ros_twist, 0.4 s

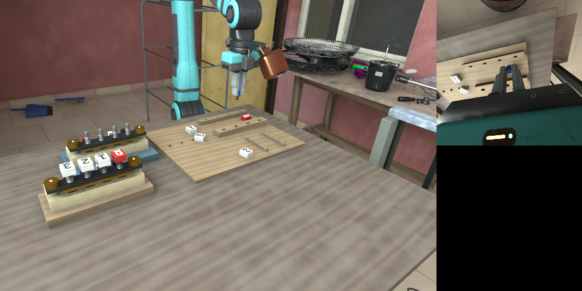R 465 -190 94, 0 0 -100, 25 97 0, 12. Camera 1017 -971 402, -55 69 -47, 77 64 5

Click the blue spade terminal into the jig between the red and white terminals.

twist: {linear: {x: -0.050, y: -0.259, z: 0.062}, angular: {x: 0.00, y: 0.00, z: 0.00}}
gripper: {position: 0.000}
